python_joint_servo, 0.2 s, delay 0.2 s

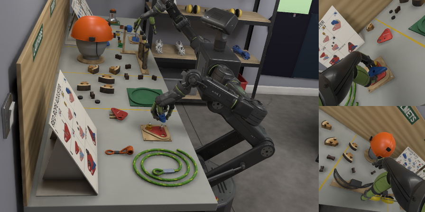R joints 123 68 -75 114 -89 103 -130, 394 -304 1081, 0 1 -100, 100 -9 0, 96, tips 15 -12 123, 21 106 124, 4 106 125, -13 107 122, -28 104 102. L joints 107 105 -83 120 88 -76 16, 346 461 922, 0 -1 -100, -100 -2 0, 24, tips 15 -26 124, 24 -65 125, 6 -64 125, -10 -43 56, -22 -42 51. Torso joints 264. Base. Camera 570 1849 1659, -13 -89 -44, -99 9 12
right.servo_j([2.146, 1.180, -1.305, 1.988, -1.550, 1.800, -2.261])
right.gripper.move(0.096)
right.move_thumb(0.015, -0.012, 0.123)
right.move_index(0.021, 0.106, 0.124)
right.move_middle(0.004, 0.106, 0.125)
right.move_ring(-0.013, 0.107, 0.122)
right.move_little(-0.028, 0.104, 0.102)
left.servo_j([1.862, 1.841, -1.452, 2.094, 1.540, -1.332, 0.283])
left.gripper.move(0.024)
left.move_thumb(0.015, -0.026, 0.124)
left.move_index(0.024, -0.065, 0.125)
left.move_middle(0.006, -0.064, 0.125)
left.move_ring(-0.010, -0.043, 0.056)
left.move_little(-0.022, -0.042, 0.051)
torso.move(0.264)
base.move(0.000, 0.000, 0.000)

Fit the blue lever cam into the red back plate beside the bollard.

left.servo_j([1.845, 1.848, -1.474, 2.095, 1.526, -1.296, 0.279])
left.gripper.move(0.009)
left.move_thumb(0.016, -0.043, 0.119)
left.move_index(0.023, -0.055, 0.122)
left.move_middle(0.006, -0.057, 0.122)
left.move_ring(-0.010, -0.042, 0.056)
left.move_little(-0.021, -0.041, 0.051)
